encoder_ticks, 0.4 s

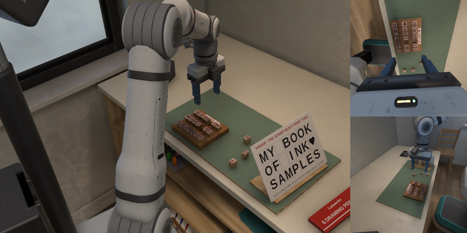R joints -40 21 99 0 59 122, 457 334 182, 0 0 -100, 99 14 0, 70. Torso joints 434. Camera -80 -481 876, 36 70 -62, 86 -51 -8
1593,2292,3179,2047,2720,3436,70,434

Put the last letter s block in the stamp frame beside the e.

done
